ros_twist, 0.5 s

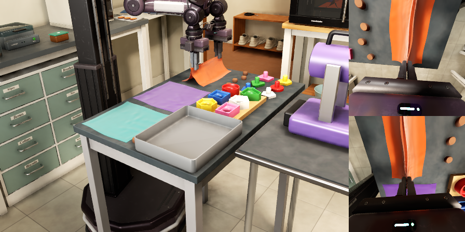R 297 109 71, 0 0 -100, 97 -26 0, 3. L 347 276 71, 1 0 -100, -97 26 -1, 3. Base. Camera 795 -1237 570, -36 82 -45, 92 39 -5

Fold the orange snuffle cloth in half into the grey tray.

right_twist: {linear: {x: 0.001, y: 0.000, z: 0.102}, angular: {x: 0.00, y: 0.00, z: 0.00}}
right_gripper: {position: 0.001}
left_twist: {linear: {x: -0.002, y: 0.000, z: 0.103}, angular: {x: 0.00, y: 0.00, z: 0.00}}
left_gripper: {position: 0.001}
cmd_vel: {linear: {x: 0.000, y: 0.000}, angular: {z: 0.000}}
